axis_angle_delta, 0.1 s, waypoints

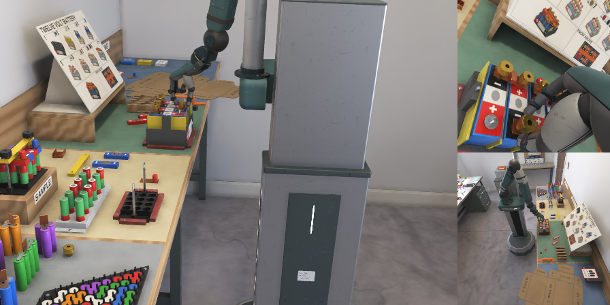R 248 384 953, 1 -1 -100, 46 89 0, 13, tips 11 27 124, 21 65 126, 6 45 69. Base. Camera -1355 208 1431, 93 1 -37, 3 -100 4

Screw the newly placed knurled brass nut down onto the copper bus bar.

position: 0.0 0.0 0.1; rotation: 0.59 0.68 -0.43 0.3; gripper: 0.0; thumb: -0.7 1.0 0.0; index: 0.8 -1.0 -0.1; middle: 0.0 0.0 -0.1
base: 0.0 0.0 0.0
